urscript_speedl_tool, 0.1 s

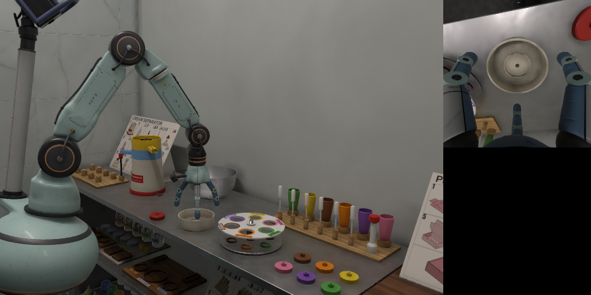R -78 498 1394, 0 100 0, -7 0 100, 142, tips 0 -80 147, 69 40 147, -69 40 147. Base. Camera 567, 0 20 98, 100 -1 0

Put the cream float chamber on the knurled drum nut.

speedl(in_tool([0.010, -0.011, 0.050, 0.00, 0.00, 0.00]), a=5)
rq_move(0)
set_thumb([0.000, 0.000, 0.000])
set_index([0.000, 0.000, 0.000])
set_middle([0.000, 0.000, 0.000])
set_base([0.000, 0.000, 0.00])
